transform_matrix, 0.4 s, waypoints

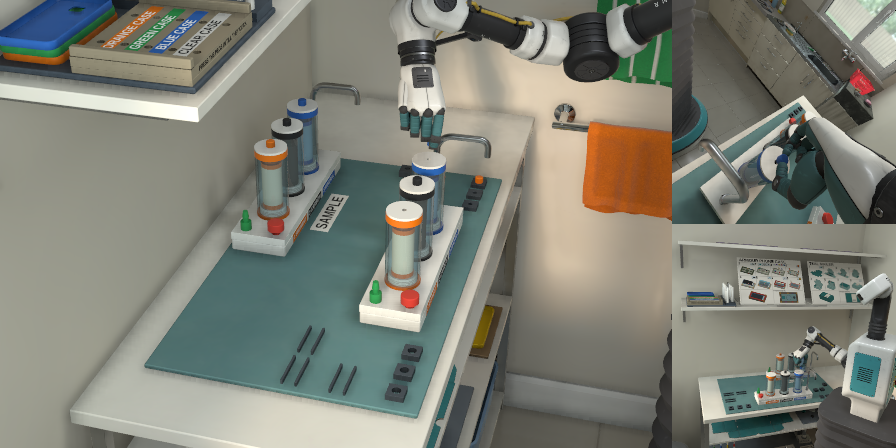R 479 -393 1022, 0 3 -100, 32 95 2, 4, tips 18 33 106, 18 59 108, 7 45 62, -10 42 56, -22 41 51. Base. Camera 1284 1124 1889, -33 -79 -51, -92 39 -1
matrix: -0.949 0.316 0.002 0.479 0.316 0.948 0.025 -0.393 0.006 0.024 -1.000 1.022; gripper: 0.004; thumb: 0.018 0.033 0.106; index: 0.018 0.059 0.108; middle: 0.007 0.045 0.062; ring: -0.010 0.042 0.056; little: -0.022 0.041 0.051
base: 0.000 0.000 0.000

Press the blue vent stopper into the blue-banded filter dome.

matrix: -0.943 0.334 0.007 0.485 0.334 0.942 0.019 -0.389 0.000 0.021 -1.000 1.015; gripper: 0.000; thumb: 0.018 0.039 0.103; index: 0.020 0.050 0.104; middle: 0.007 0.044 0.063; ring: -0.011 0.042 0.056; little: -0.021 0.041 0.051
